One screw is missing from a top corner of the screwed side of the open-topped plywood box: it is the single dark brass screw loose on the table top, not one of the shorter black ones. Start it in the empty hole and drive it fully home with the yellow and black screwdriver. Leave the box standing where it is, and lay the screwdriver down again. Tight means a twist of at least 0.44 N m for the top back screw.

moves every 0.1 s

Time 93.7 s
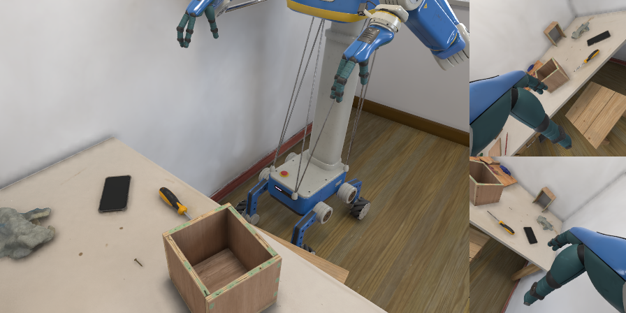C536 R474587517500600500426500433096t515488623i521606624m504606625e481581605 L568590441500600500574500567096t515512623i521394624m504394625e650583490

R500499502 L500498502
B503501501
B511503503
L500499500 B521507507
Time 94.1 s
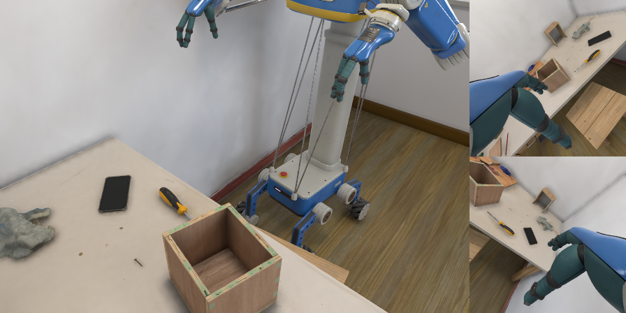C536 R474587515500600500426500433096t515488623i521606624m504606625e480581604 L568589439500600500574500567096t515512623i521394624m504394625e649583488

B532510511
R498501495 B542513514
B551516516
B558519518
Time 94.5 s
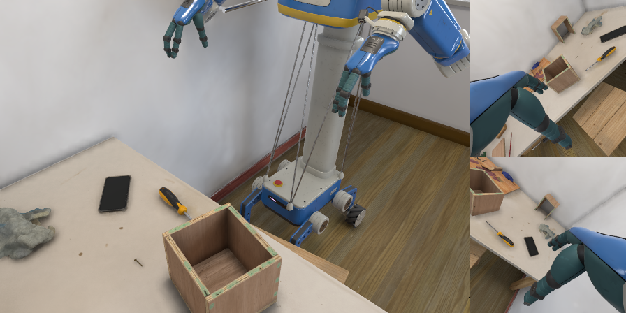C536 R466587493500600500429500430096t515488623i521606624m504606625e471580584 L564590421500600500571500571096t515512623i521394624m504394625e644583475

B561520520
B564520521
B566521522
B565521521
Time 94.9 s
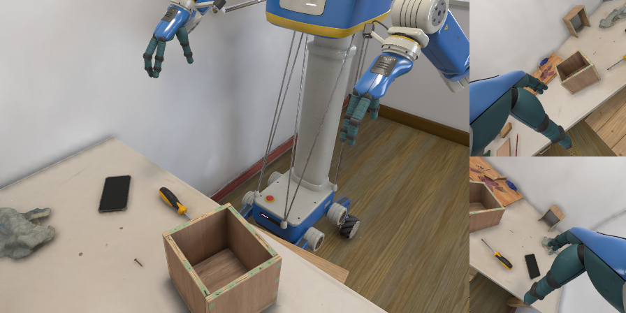C536 R460587460500600500434500425096t515488623i521606624m504606625e458580552 L561590394500600500566500575096t515512623i521394624m504394625e638583454

B562520520
B557518519
B550515517
B542513514
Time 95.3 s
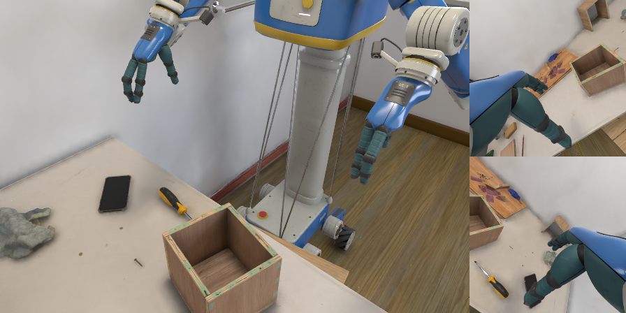C536 R455588431500600501438501422096t515488623i521606624m504606625e448580523 L560591371500600501562499578096t515512623i521394624m504394625e633583435

B534510511
B523507507
B511503504
hold
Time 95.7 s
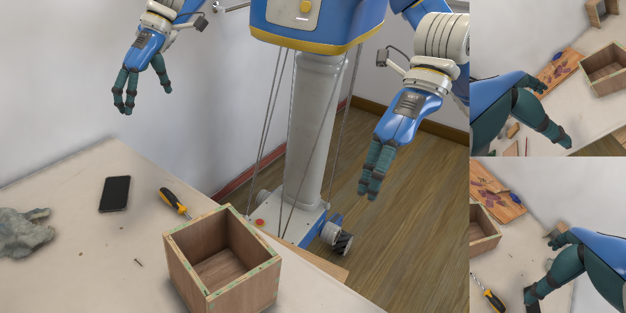C536 R453588421500600501439501421096t515488623i521606624m504606625e444581510 L559591363500600501561499579096t515512623i521394624m504394625e631583427

hold
hold
hold
hold
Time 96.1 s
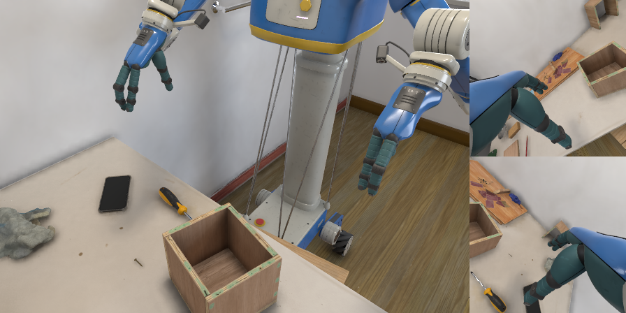C536 R454587423500600500439500421096t515488623i521606624m504606625e444581510 L560590364500600500561500579096t515512623i521394624m504394625e631583427

hold
hold
hold
hold
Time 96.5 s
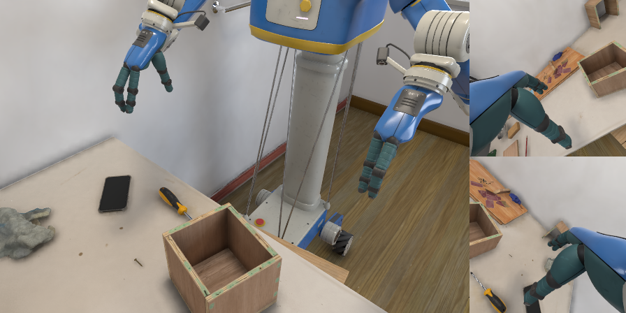C536 R454587422500600500439500421096t515488623i521606624m504606625e444580510 L560590364500600500561500579096t515512623i521394624m504394625e631583427

hold
hold
R499500501
R500502501e500503499 L500498501e499502497
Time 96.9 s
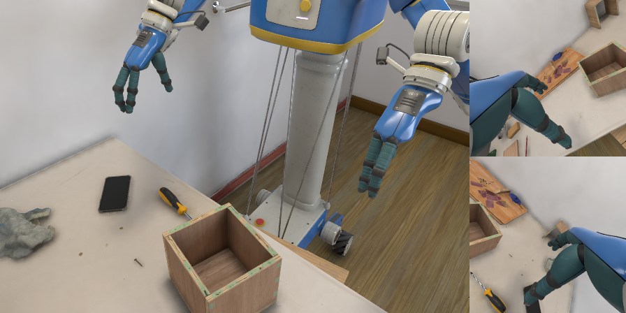C536 R453588422500600500439500421096t515488623i521606624m504606625e444581510 L560590364500600500561500579096t515512623i521394624m504394625e631583427

R500504502e500506499 Le499503496
R500506502e500508499 Le498504495
R500507501e500509499 Le498505494
R500510501e500511499 Le498507493
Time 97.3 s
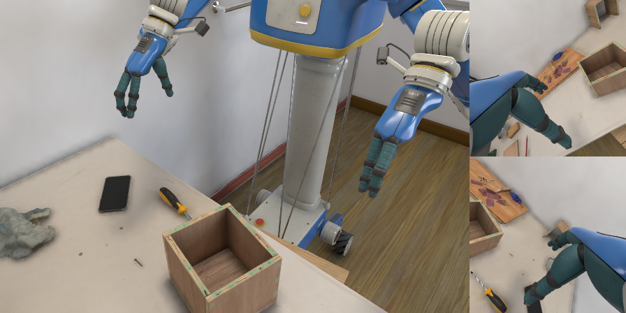C536 R454591422500600500439500421096t515488623i521606624m504606625e444584510 L560590364500600500561500579096t515512623i521394624m504394625e631585425

R500512502e500513499 Le498508492
R500513502e500515500 Le497508491
R500515502e500516500 L500497502e497509490
R499516501e500518499 Le497509489
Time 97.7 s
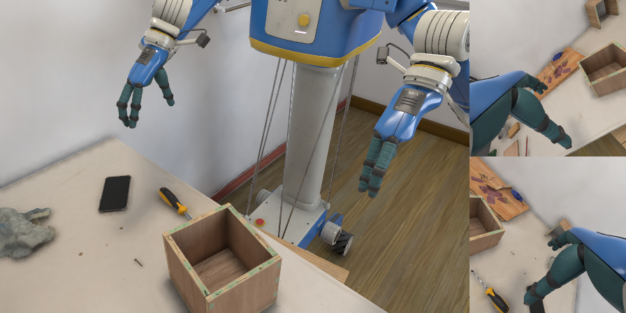C536 R454597422500600500439500421096t515488623i521606624m504606625e444590510 L560590364500600500561500579096t515512623i521394624m504394625e630588422

R499518501e500520499 Le496510489
R500519501e500521499 Le496511488
R500520502e500521500 Le496511488
R500522502e500522500 Le496510488
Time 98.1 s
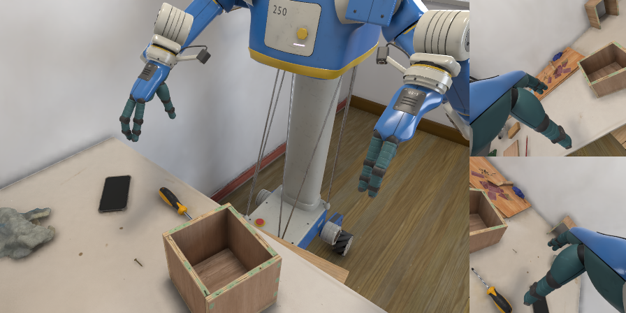C536 R454606422500600500439500421096t515488623i521606624m504606625e444598510 L560590364500600500561500579096t515512623i521394624m504394625e629593418

R500522502e500522500 Le495510488
R500522501e500522500 Le495510488
R500523501e500523500 Le495510488
R500523501e500523500 Le495509488
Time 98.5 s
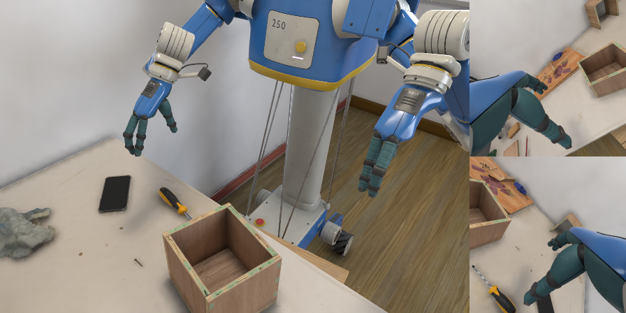C536 R454616422500600500439500421096t515488623i521606624m504606625e444607510 L560590364500600500561500579096t515512623i521394624m504394625e628597413

R500523502e500523500 Le495509488
R499522502e500523500 Le495508488
R500522502e500523500 Le495508489
R500520501e500522499 Le494508489
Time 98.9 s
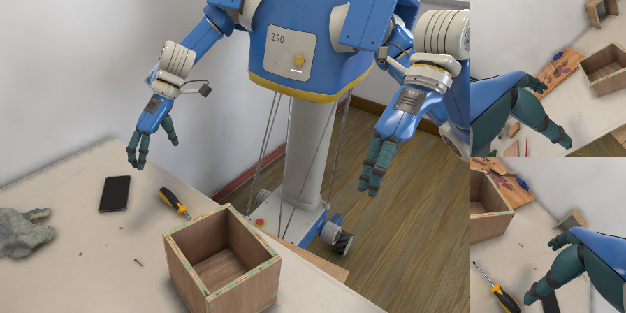C536 R454626422500600500439500421096t515488623i521606624m504606625e444617510 L560590364500600500561500579096t515512623i521394624m504394625e626601408

R500520501e500522499 Le494508490
R500519501e500522499 Le495507490
R500517502e500521498 L499499501e495507491
R500516502e500520498 Le495507491
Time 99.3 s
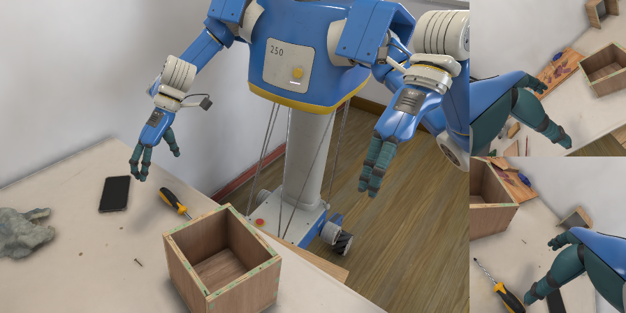C536 R454634422500600501439500421096t515488623i521606624m504606625e444626510 L559590364500600500561500579096t515512623i521394624m504394625e624604404

R500514501e500517499 Le495505493
R500513501e500514499 Le496504494
R500511501e500512500 Le497504496
R500510502e500511500 L501499502e498504496
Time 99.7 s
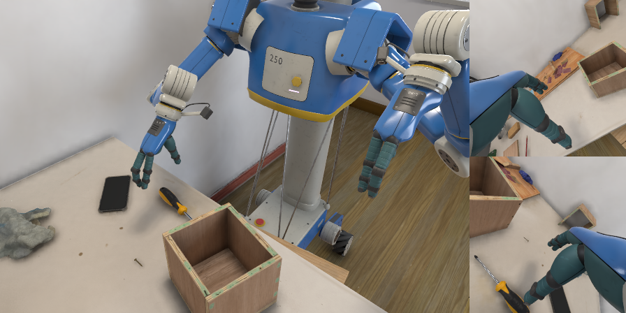C536 R454640422500600500439500421096t515488623i521606624m504606625e444632510 L559590364500600500561500579096t515512623i521394624m504394625e622606402

R499508501e500509500 Le498503497
R499506501e500507500
R500503501e500504500
hold
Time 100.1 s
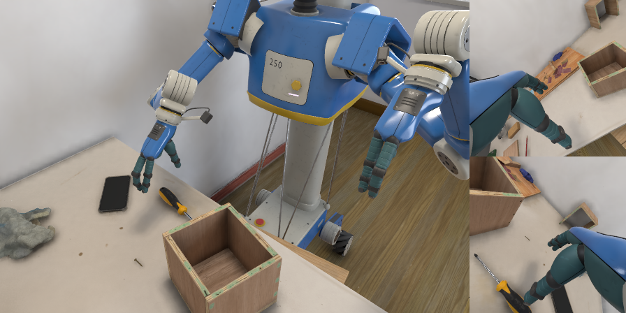C536 R454642422500600500439500421096t515488623i521606624m504606625e444635510 L560590364500600500561500579096t515512623i521394624m504394625e622606401

hold
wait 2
Li499500500m500510500
Li497500500m500534493
Li495500500m501554471
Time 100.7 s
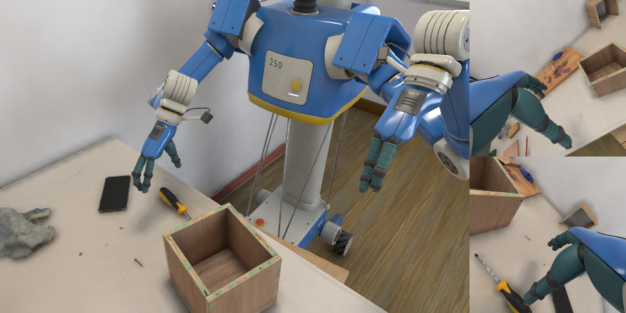C536 R454642422500600500439500421096t515488623i521606624m504606625e444635510 L560590364500600500561500579090t515512623i519394624m504419621e622606401

Li495500500m502548457
Lm502525463
hold
Lm500502493
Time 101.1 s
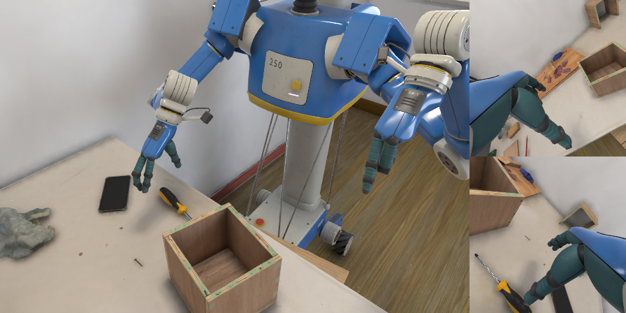C536 R454642422500600500439500421096t515488623i521606624m504606625e444635510 L560590364500600500561500579072t515512623i515395624m506456579e622606401

Lm500501494
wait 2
Ri501500500m501500500
Ri502500500m502500500
Ri502500500
hold
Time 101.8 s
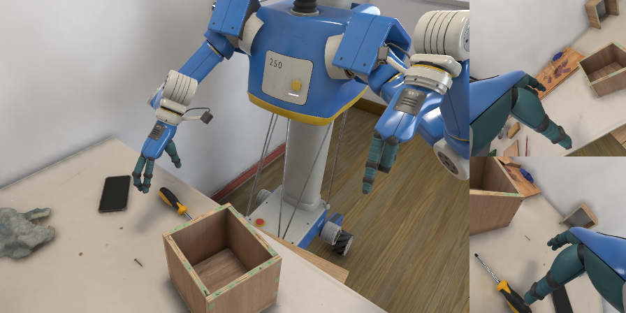C536 R454642422500600500439500421096t515488623i523605624m506606625e444635510 L560590364500600500561500579072t515512623i515395624m506457574e622607401

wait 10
R501499501499500499500
R503500500498501497500
R507502498497502495500e501502501
R511504497496502492500e501502503
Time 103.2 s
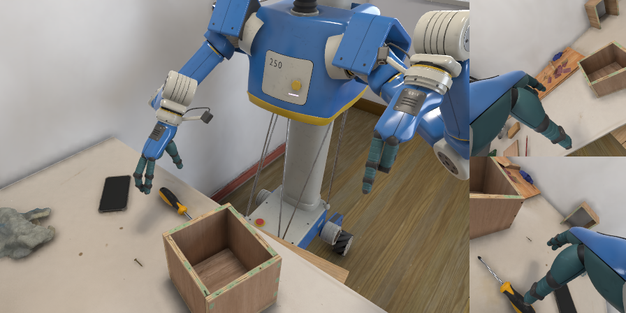C536 R455643421504600498438501421096t515488623i523606624m506606625e444636510 L560590364500600500561500579072t515512623i515395624m506457574e622607401

R514506496494503488500e501504505
R518506495493505485500e502506506
R522506494492506481500e503507507
R527506493491507478500e504508508
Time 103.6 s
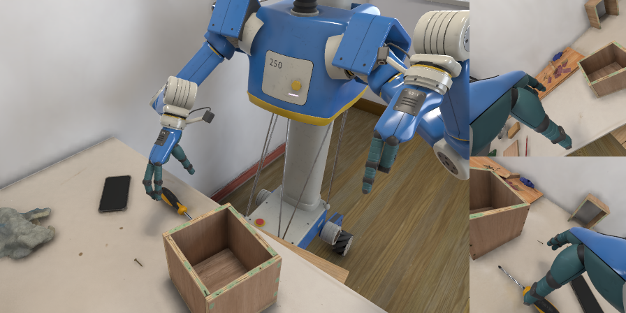C536 R463646418523596488434507425096t515488623i523606624m506606625e445638513 L560590364500600500561500579072t515512623i515395624m506457574e622607401

R530505494491509474500e504509510
R533503495492510470500e505509511
R535501495492512466500e506510512
R536498496494513463500e506511513
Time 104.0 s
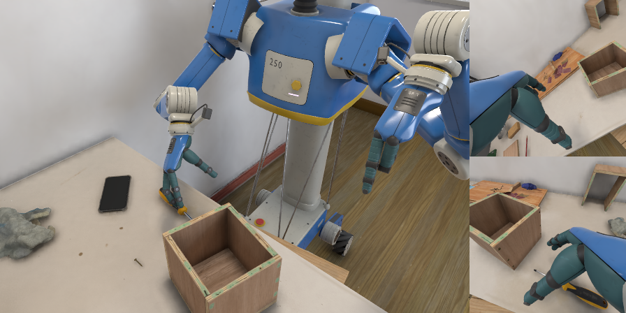C536 R478647415557577472431527433096t515488623i523606624m506606625e447642517 L560590364500600500561500579072t515512623i515395624m506457574e622606401

R536495497496515459500e507511514
R534490498498516455500e507511515
R532487500500517451500e508512517
R528484502503517448500e508512518
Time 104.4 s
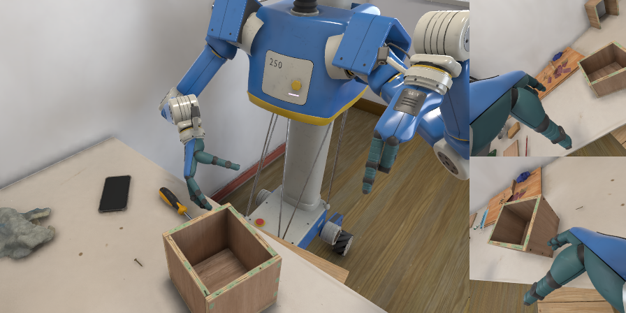C536 R493642413583531454446565446096t515488623i523606624m506606625e450646523 L560590364500600500561500579072t515512623i515395624m506457574e622607401

R523482503506518445500e509511518
R517480504509517443500e510511518
R511479505512516441500e511511518
R504477505514515437500e511510519
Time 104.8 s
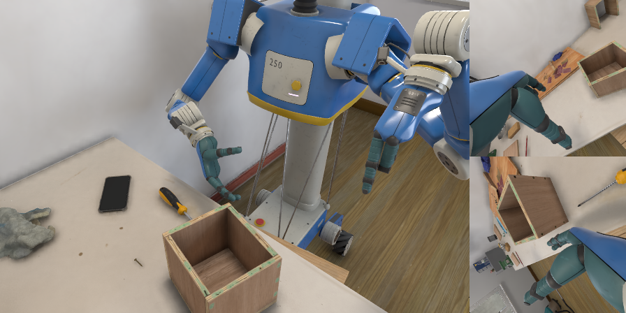C536 R501632413570473434502593464096t515488623i523606624m506606625e454651531 L560590364500600500561500579072t515512623i515395624m506457574e622607401

R496475506514514433500e510509521
R485472508513513429500e510508523
R472471509512513426500e509507524
R461475511510512426500e509505524
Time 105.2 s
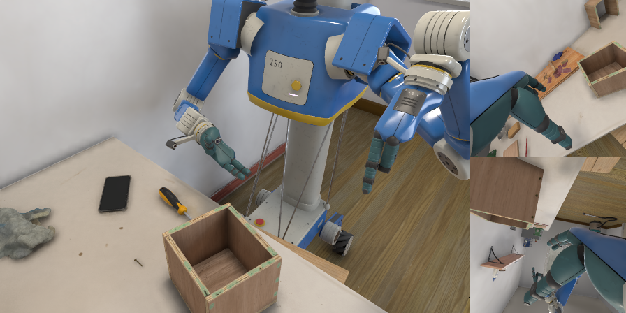C536 R493620415510446416577557472096t515488623i523606624m506606625e458655540 L560590364500600500561500579072t515512623i515395624m506457574e622607401

R454483512508512428500e508504524
R450493514507511431500
R449504516507511433500
R452514517506511436500
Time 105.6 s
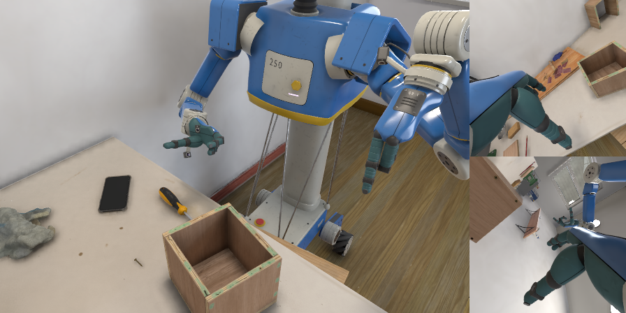C536 R471619420453478414587471460096t515488623i523606624m506606625e460655550 L560590364500600500561500579072t515512623i515395624m506457574e622607401

R456523518505512439500e511503519
R460530521504513441500e512503519
R467534522504513447500e509501518
R473537523504513450500e508500516
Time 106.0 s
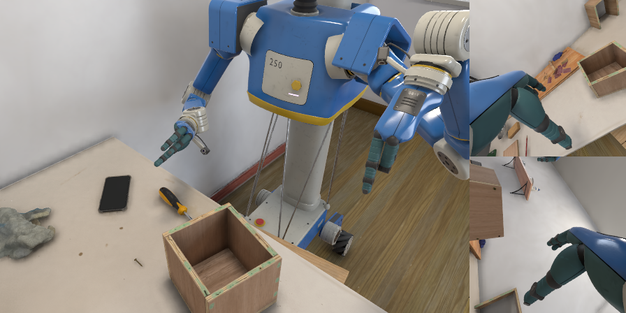C536 R454633428442531424531422445096t515488623i523606624m506606625e464656558 L560590364500600500561500579072t515512623i515395624m506457574e622607401

R480538523504514455500e507500514
R485537524503514459500e506499513
R490535524503513464500e505499512
R494531522503512469500e504499510
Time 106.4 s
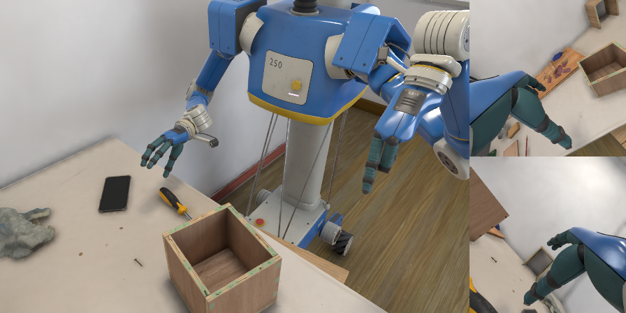C536 R448650437459565436472424441096t515488623i523606624m506606625e467655564 L560590364500600500561500579072t515512623i515395624m506457574e622607401

R497527520504511474500e504499508
R499521517503509479500e503499506
R500517514503508484500e502499505
R501512511502506489500e501499503
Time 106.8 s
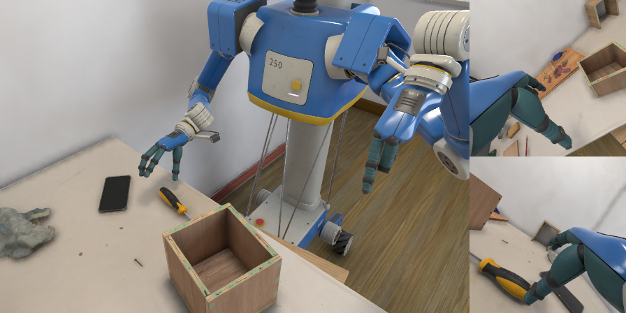C536 R448661445474579444442441444096t515488623i523606624m506606625e468655568 L560590364500600500561500579072t515512623i515395624m506457574e622607401

R501507507501503493500
hold
hold
R500499501500500500500
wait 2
R500498502
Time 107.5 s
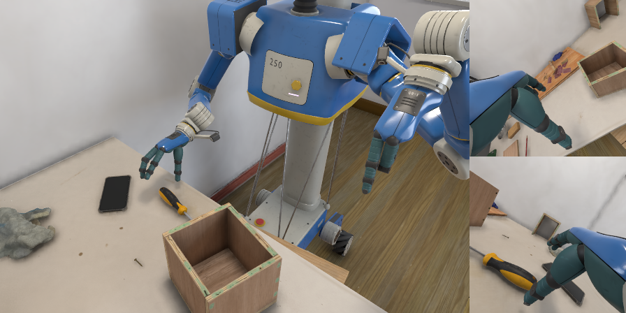C536 R448663446477581446437445445096t515488623i523606624m506606625e468655568 L560590364500600500561500579072t515512623i515395624m506457574e622607401

hold
R500498502
hold
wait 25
L486502504t500495502i500510502e503492499
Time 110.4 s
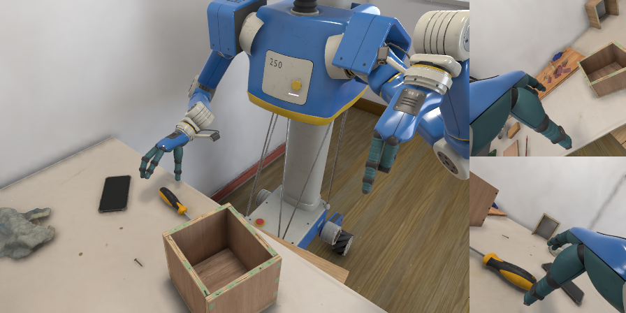C536 R448663447477581446437445445096t515488623i523606624m506606625e468655569 L559590364500600500561500579071t515512623i515395624m506457574e622607401

L471507507499501499500t500488501i500517498e505483498
L457510509i500515496e502475495
L452512510498501499500t500489499i500513488e497472493
R500499501 L448514511498501499500t500490494i501512485e484478489
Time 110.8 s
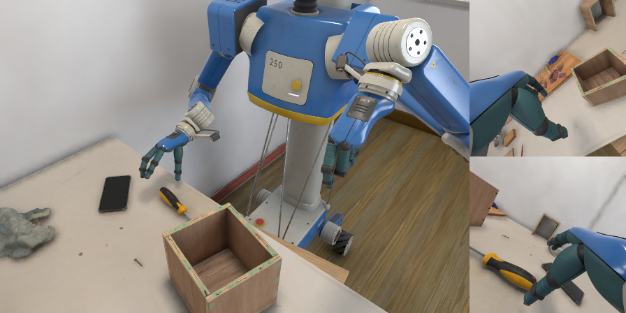C536 R448663447477581446437445445096t515488623i523606624m506606625e468655569 L542595367503600498562500579045t515497624i515418616m506457574e622598399

L448514511499501499500t500488487i501511489e469492486
L447514511499501499500t500489484i501510494
L447514511t501489488i501509499
L447514511498501499500t501489494i501505500
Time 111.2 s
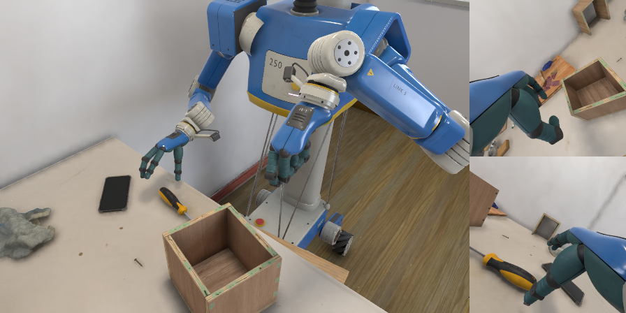C536 R448663446477581446437445445096t515488623i523606624m506606625e468655569 L520602371505600498562499578024t516482608i517431608m506457574e607596393

L448513511498502499500t501490498i501505500
L448513512t501490499i501505500
L447514511498501499500t501493500
L448514511498501499500t500503500i500504499
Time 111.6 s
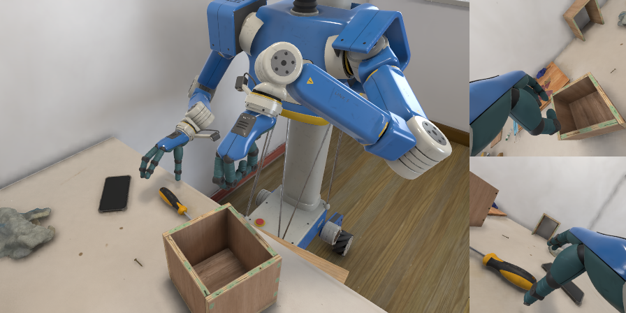C536 R448663447477581446437445445096t515488623i523606624m506606625e468655569 L499608374507600495564499577010t517471607i518436608m506457574e588598391

L448514511498501499500t500496497i501510495m500500498
L449514511498501499500t500499500i500501500m500499500
L449514510t500497500
L449514510499501499500t500498500i500500501
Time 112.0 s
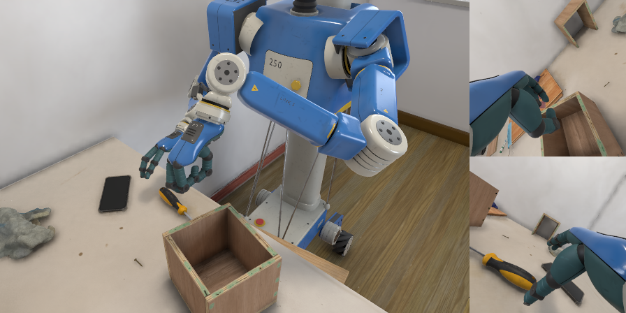C536 R448663447477581446437445445096t515488623i523606624m506606625e468655569 L477615378509599493565499576008t517470606i518438607m506456574e568599393

L450515510498502499500t500499500i499498500
L453520510
L457527510499501500500
L464536509499501500500
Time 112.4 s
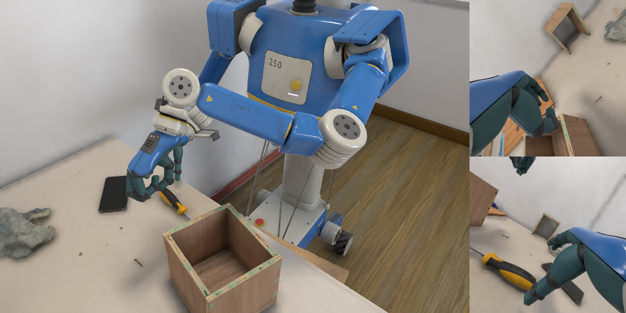C536 R448663447477581446437445445096t515488623i523606624m506606625e468655569 L458624382511599492566499575008t517469606i518437607m506456574e551599400

L472543508
L481549506e489518512
L487551505
L491552504
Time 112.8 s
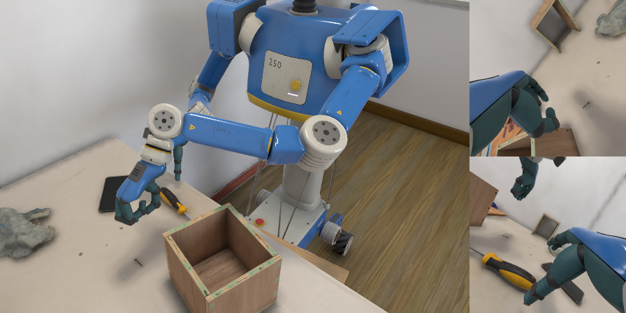C536 R448663447477581446437445445096t515488623i523606624m506606625e468655569 L450645385511599491567500575008t517469606i518436607m506456574e545606405

L492552505
L493547505
L493542505
L494536504
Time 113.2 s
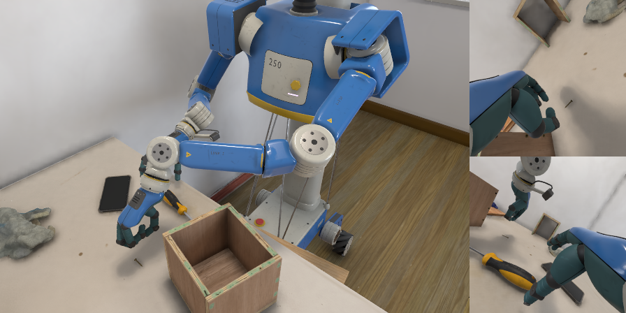C536 R448663447477581446437445445096t515488623i523606624m506606625e468655569 L446665387511599491567500575008t517469606i518436607m506456574e542615411

L495531503
L496525502
L498520502
L500510501
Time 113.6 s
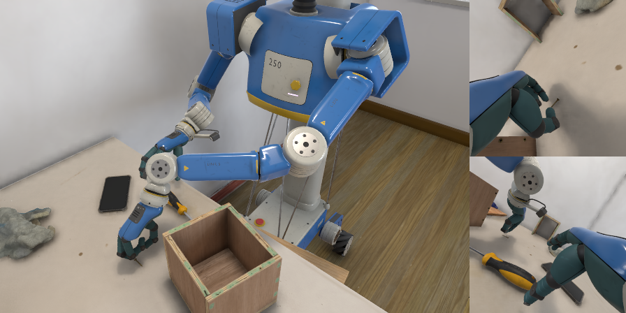C536 R448663447477581446437445445096t515488623i523606624m506606625e468655569 L444675387511599491567500575008t517469606i518436607m506456574e540619416

hold
hold
L501498501
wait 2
L501498500
L502497500
L502496500
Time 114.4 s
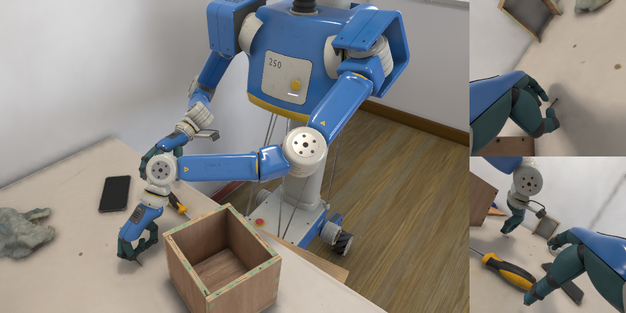C536 R448663447477581446437445445096t515488623i523606624m506606625e468655569 L444675387510599491567500575008t517469606i518436607m506456574e540619416

hold
hold
hold
L497503497
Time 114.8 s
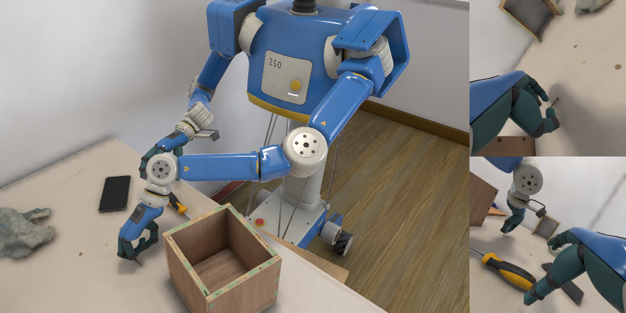C536 R448663447477581446437445445096t515488623i523606624m506606625e468655569 L444675387510599491567500575008t517469606i518436607m506456574e540619416

L493507495
L491509494
L493508495
L496507497
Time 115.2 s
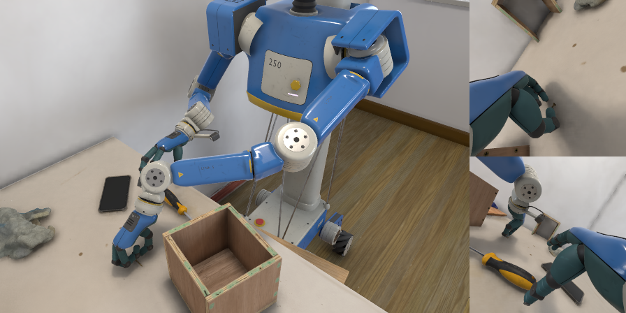C536 R448663447477581446437445445096t515488623i523606624m506606625e468655569 L441679385511599491567500575008t517469606i518436607m506456574e535618419

L500506499
hold
hold
L501498500
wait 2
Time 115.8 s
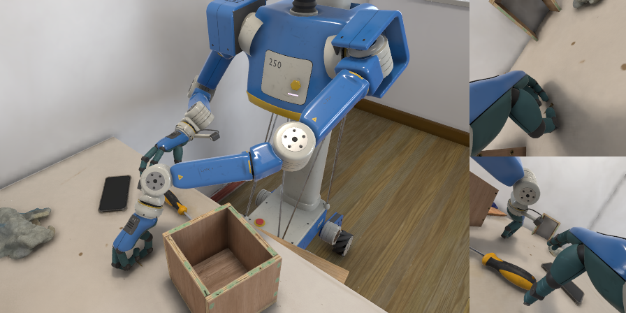C536 R448663447477581446437445445096t515488623i523606624m506606625e468655569 L441681385510599491567500575008t517469606i518436607m506456574e534619420

L501500500
L501501500
L501501500
L501501501
